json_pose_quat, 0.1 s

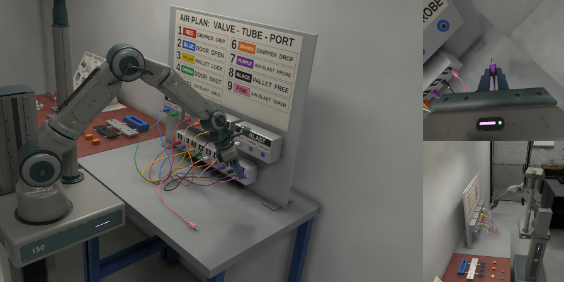R 317 595 1018, 34 37 -86, 74 -67 0, 15. Base. Camera 1134 -385 1686, -65 65 -40, 68 73 8
{"arm": {"position": [0.317, 0.595, 1.018], "rotation": [0.105, -0.882, -0.393, -0.238], "gripper": 0.015}, "base": [0.000, 0.000, 0.000]}

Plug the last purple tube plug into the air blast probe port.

{"arm": {"position": [0.321, 0.594, 1.043], "rotation": [0.123, -0.844, -0.471, -0.224], "gripper": 0.000}}
